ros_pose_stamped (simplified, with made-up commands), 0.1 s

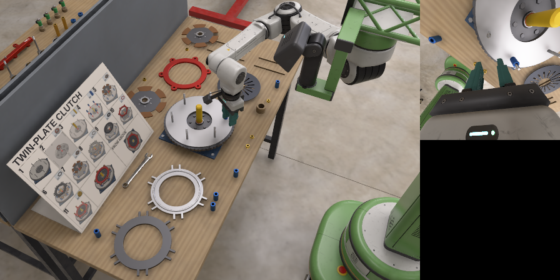R 693 85 127, 0 0 -100, 83 -56 0, 33. Base. Camera 350 1010 1250, 26 -56 -79, -91 -42 0
pose: {position: {x: 0.6928, y: 0.0853, z: 0.1273}, orientation: {x: 0.884, y: 0.467, z: 0.002, w: 0.001}}
gripper: {position: 0.0325}
base: {forward: 0.0000, left: 0.0000, turn_left: 0.000}

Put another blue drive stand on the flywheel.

pose: {position: {x: 0.6629, y: 0.1320, z: 0.1120}, orientation: {x: 0.865, y: 0.501, z: 0.002, w: 0.001}}
base: {forward: -0.0001, left: -0.0001, turn_left: 0.000}
